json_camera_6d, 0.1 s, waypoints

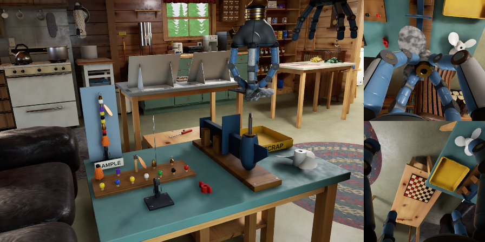R 534 -322 1065, 4 96 29, -100 4 0, 195, tips 0 -110 179, 109 0 179, 0 109 179, -109 0 179. L 216 -119 870, 3 96 29, 31 -28 91, 32, tips 0 25 179, 26 0 178, 0 -27 179, -26 0 179. Camera 439, -3 -96 -29
{"right": {"position": [0.534, -0.322, 1.065], "rotation": [0.015, 0.285, -0.958, -0.999, 0.038, -0.004], "gripper": 0.195, "thumb": [0.000, -0.110, 0.179], "index": [0.109, 0.000, 0.179], "middle": [0.000, 0.109, 0.179], "ring": [-0.109, 0.000, 0.179]}, "left": {"position": [0.216, -0.119, 0.870], "rotation": [-0.950, -0.064, 0.307, 0.312, -0.280, 0.908], "gripper": 0.032, "thumb": [0.000, 0.025, 0.179], "index": [0.026, 0.000, 0.178], "middle": [0.000, -0.027, 0.179], "ring": [-0.026, 0.000, 0.179]}}

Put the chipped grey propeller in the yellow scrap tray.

{"right": {"position": [0.535, -0.322, 1.066], "rotation": [0.015, 0.286, -0.958, -0.999, 0.038, -0.004], "gripper": 0.195, "thumb": [0.000, -0.110, 0.179], "index": [0.109, 0.000, 0.179], "middle": [0.000, 0.109, 0.179], "ring": [-0.109, 0.000, 0.179]}, "left": {"position": [0.241, -0.143, 0.938], "rotation": [-0.949, -0.063, 0.309, 0.314, -0.278, 0.908], "gripper": 0.017, "thumb": [0.000, 0.009, 0.172], "index": [0.005, 0.000, 0.167], "middle": [0.000, -0.004, 0.167], "ring": [-0.004, 0.000, 0.167]}}
